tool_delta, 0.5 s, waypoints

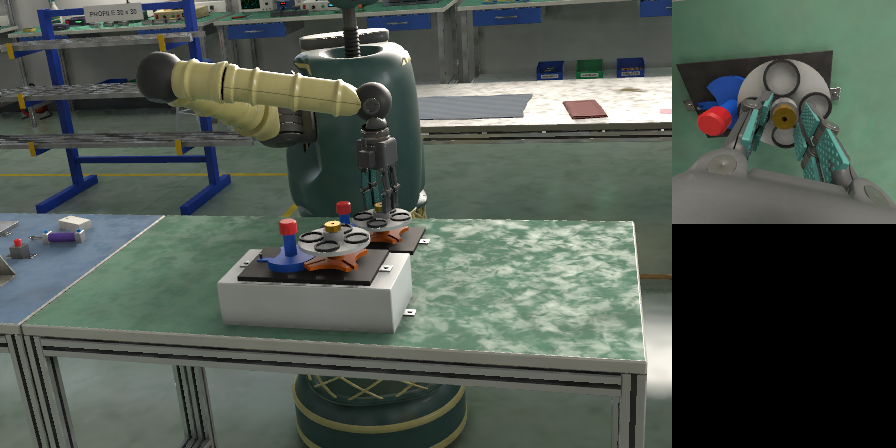R 45 622 1832, 1 100 0, 79 0 -61, 39. Base. Camera 721, -3 34 94, 100 9 0

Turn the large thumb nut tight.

R500500500500500519461 B500500500
